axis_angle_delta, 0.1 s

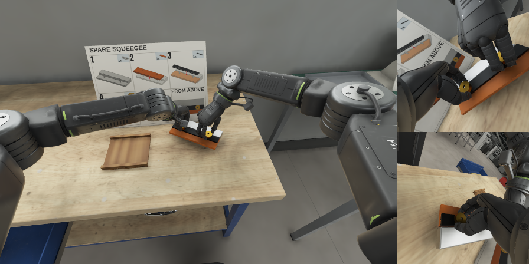R 535 -79 939, -1 2 -100, -47 88 3, 18, tips 13 26 104, 20 57 105, 4 56 105, -9 36 47, -18 35 43. L 582 11 939, 3 -1 -100, -87 49 -3, 18, tips 12 -23 104, 19 -55 105, 5 -54 105, -9 -36 47, -18 -35 43. Base. Head -5 49. Camera 135 -7 1415, 65 -6 -76, -9 -100 0

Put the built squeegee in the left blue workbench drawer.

right position: -1.9 0.4 0.7; rotation: -0.01 -0.07 -1.00 6.1; gripper: 0.4; thumb: 0.4 3.0 -1.4; index: -0.2 -1.5 -0.5; middle: 0.0 -1.2 -0.5; ring: 0.0 0.0 0.0; little: 0.0 0.0 0.0
left position: -1.0 -0.1 0.8; rotation: 0.00 0.01 -1.00 6.0; gripper: 0.3; thumb: 0.6 -3.0 -1.3; index: -0.2 1.7 -0.7; middle: 0.0 1.4 -0.6; ring: 0.0 0.1 0.0; little: 0.0 0.0 0.0
head: -0.1 0.0
